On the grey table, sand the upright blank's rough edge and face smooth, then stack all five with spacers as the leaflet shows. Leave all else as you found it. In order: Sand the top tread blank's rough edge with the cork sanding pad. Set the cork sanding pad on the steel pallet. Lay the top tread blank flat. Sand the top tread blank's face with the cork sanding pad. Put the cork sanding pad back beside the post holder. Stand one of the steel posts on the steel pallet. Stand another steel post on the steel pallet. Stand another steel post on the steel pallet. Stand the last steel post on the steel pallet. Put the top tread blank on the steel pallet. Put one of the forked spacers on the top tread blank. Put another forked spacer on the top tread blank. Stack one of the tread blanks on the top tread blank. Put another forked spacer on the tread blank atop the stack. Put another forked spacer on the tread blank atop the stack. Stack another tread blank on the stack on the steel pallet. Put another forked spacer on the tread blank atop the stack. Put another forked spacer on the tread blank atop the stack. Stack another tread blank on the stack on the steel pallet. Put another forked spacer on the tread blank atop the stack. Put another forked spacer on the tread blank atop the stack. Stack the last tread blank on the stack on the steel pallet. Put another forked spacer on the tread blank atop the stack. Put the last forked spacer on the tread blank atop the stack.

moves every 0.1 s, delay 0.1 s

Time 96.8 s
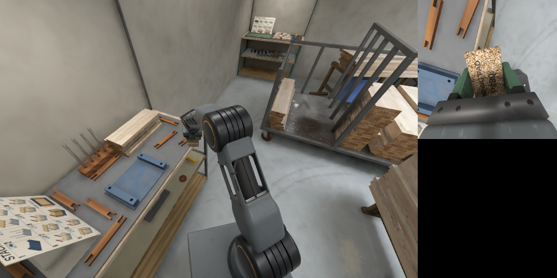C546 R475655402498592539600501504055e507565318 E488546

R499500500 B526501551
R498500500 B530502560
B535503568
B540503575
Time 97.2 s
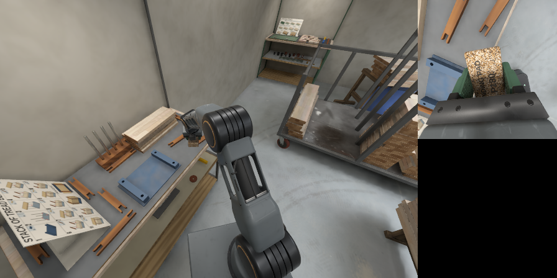C546 R475655402498592539600501504055e508565317 E488546

R499501500 B543504578
B546504582
B548505585
B548505585
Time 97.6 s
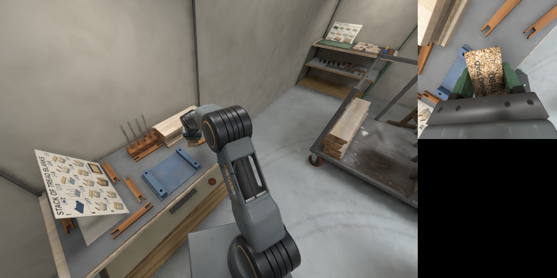C546 R475655402498592539600501504055e509565316 E488546

B548505585
B548505582
B547505578
B544504574
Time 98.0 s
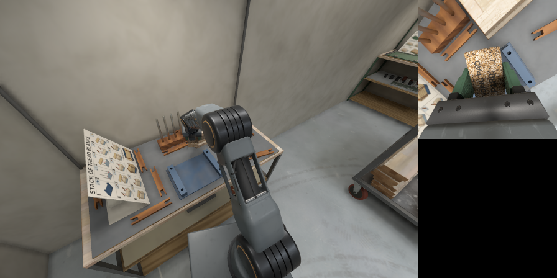C546 R475655402498592539600501504055e509565316 E488546

R500499499 B541504567
B537503561
B533503554
R501500500 B528502544
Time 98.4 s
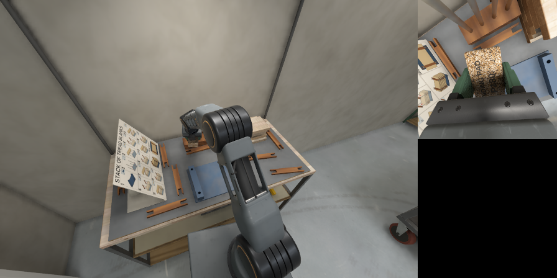C546 R475655402498592538600501504055e508565316 E488546

B523502536
B517502526
R501499500 B510502518
R502499500 B504501508
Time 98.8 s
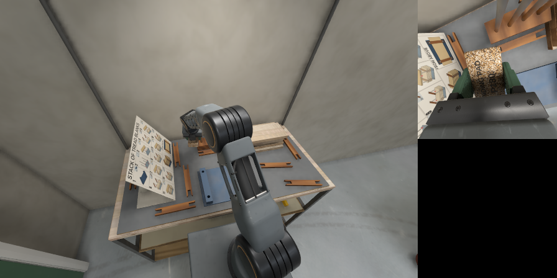C546 R475655402498592538600501504055e507565317 E488546

hold
hold
hold
R498505503 B500500500
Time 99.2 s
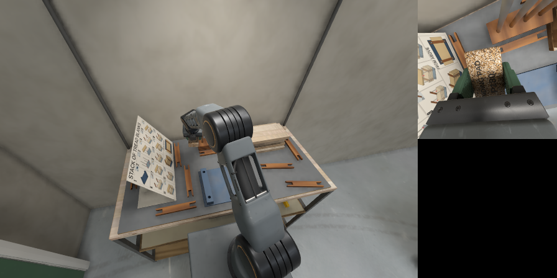C546 R476655402498592539600501504055e507565318 E488546

R495512507
R491524514
R487533519
R485539523
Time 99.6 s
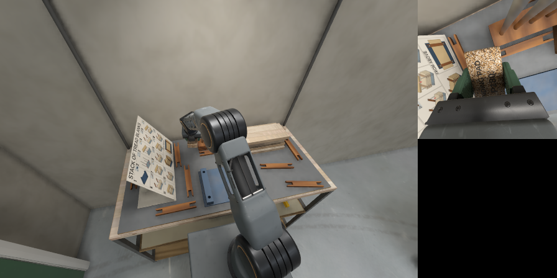C546 R473662407498592538600501504055e505570322 E488546

R484542524501499500500
R485544525
R485543524
R486541522
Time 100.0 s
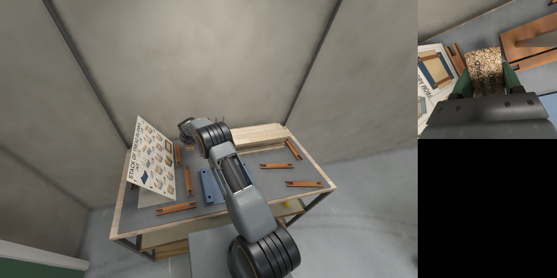C546 R467680417498592538600500504055e500588331 E488546

R489538519
R493531512
R497523505
R499516501
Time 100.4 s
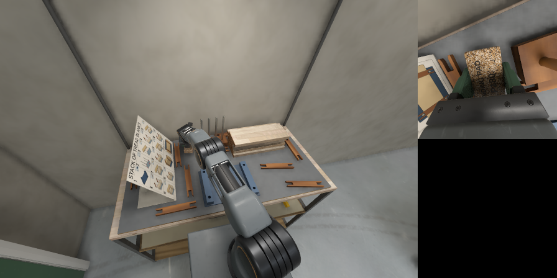C546 R463695423498592539600500504055e497610336 E488546

R500512500
R500506501
hold
R500499500
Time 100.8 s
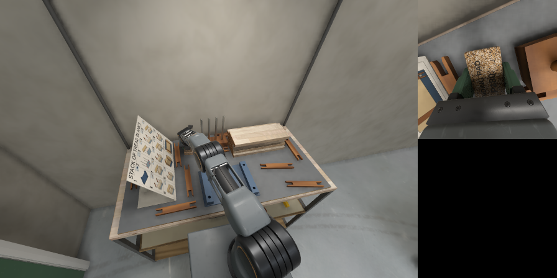C546 R463699424498592539600500504055e497615336 E488546

hold
R500500500500500500515
hold
hold
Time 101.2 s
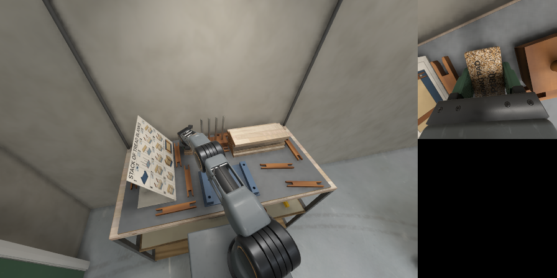C546 R463699424498592539600500504056e497615336 E488546

hold
hold
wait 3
R500493500
R500485500
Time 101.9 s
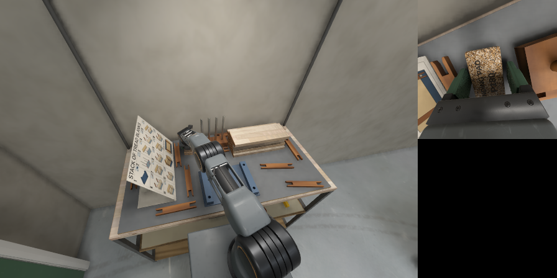C546 R463699424498592539600500504070e497615336 E488546

R500471500
R502462498499499499466
R506453494498498499500
R510450489497497500500
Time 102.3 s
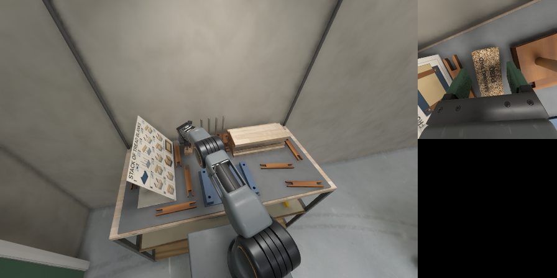C546 R463688424498592539600500505070e497606336 E488546

R512448485496496500500
R514450483495496499500
R515451482495496499500
R517451483494495499500
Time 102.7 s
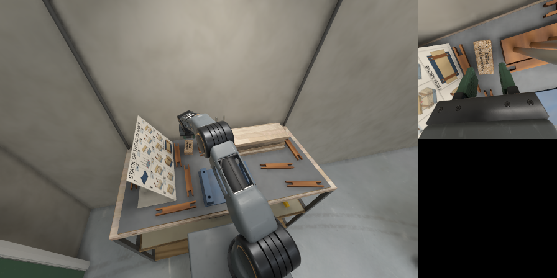C546 R467667418497594534599500510039e501586331 E488546

R518451488494495499500
R520453496494495499500
R523459512495495499500
R525468526496496499500
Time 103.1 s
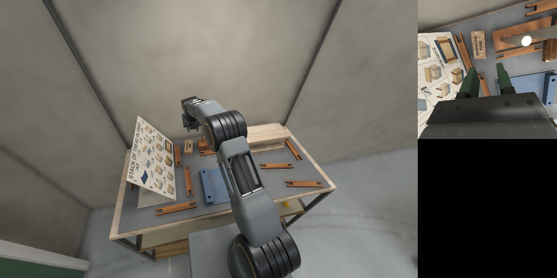C546 R475647413495596527598500517036e507572325 E488546

R522482533497498499500
R517492531498499499500
R510504520499499500500
R504511510
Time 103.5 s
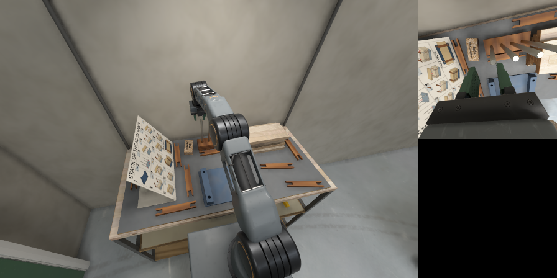C546 R484637424496597522598499521036e511582332 E488546

R501509503
R500504501
hold
hold
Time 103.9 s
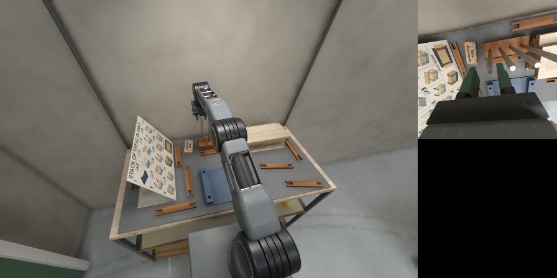C546 R485640427495597522598500522036e511586335 E488546

hold
R502506500
R503514500
R503521501500501500500
R501524502
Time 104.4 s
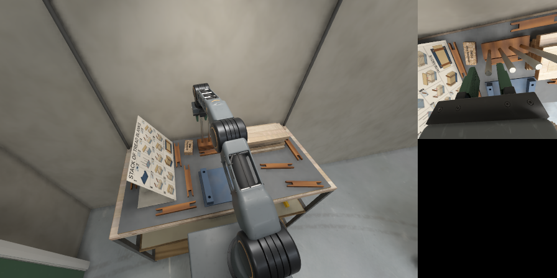C546 R485643427495597522598500522036e511587335 E488546

R500523502
R500519501
R500510501
hold
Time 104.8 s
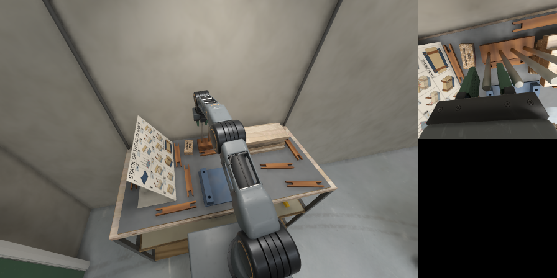C546 R486652427495597522598500521036e511590336 E488546

hold
R500500500500500500464
hold
hold
hold
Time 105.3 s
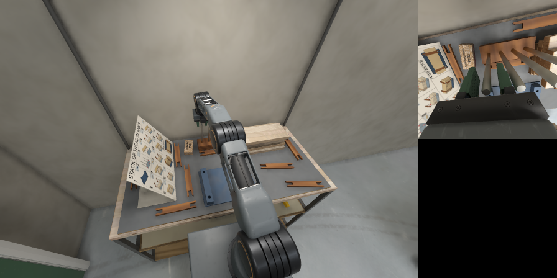C546 R486653428495597522598500521035e511591336 E488546

hold
hold
hold
hold
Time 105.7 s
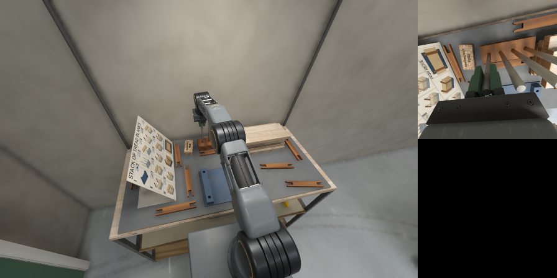C546 R486653428495597522598500521013e511591336 E488546

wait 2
R500494500
R500487500
R500478500
R500473499
R501473495
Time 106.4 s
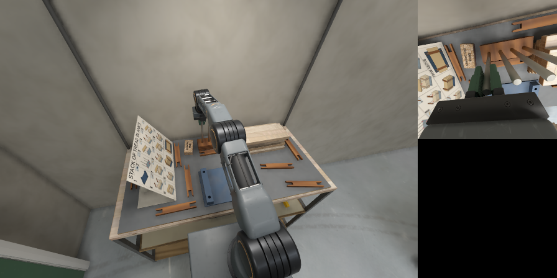C546 R486648428496597522598500521013e511589336 E488546

R501478488
R502485475
R503491463
R504495452
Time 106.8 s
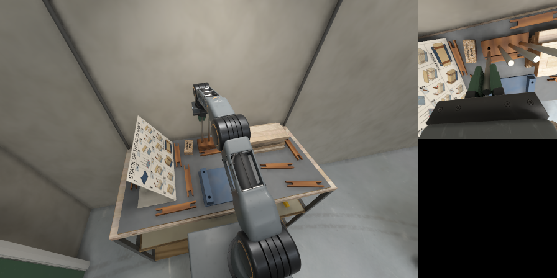C546 R486640422495597522598500521013e512579331 E488546

R505497448
R504500446
R504501446
R504502445
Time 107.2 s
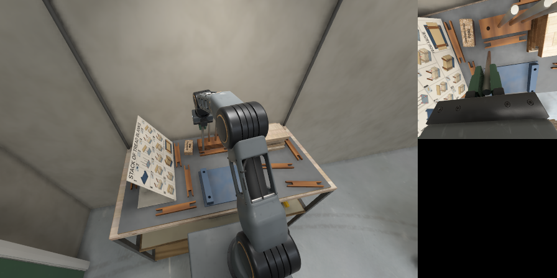C546 R488638401495597523598500521013e515559315 E488546

R503501446
R503502450
R503504456
R502509471
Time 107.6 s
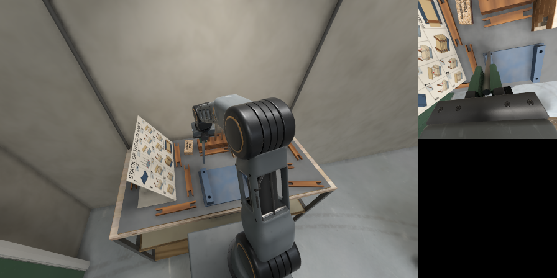C546 R489639379495597523598500521013e518549299 E488546

R501511486
R500508497
R500503500
hold
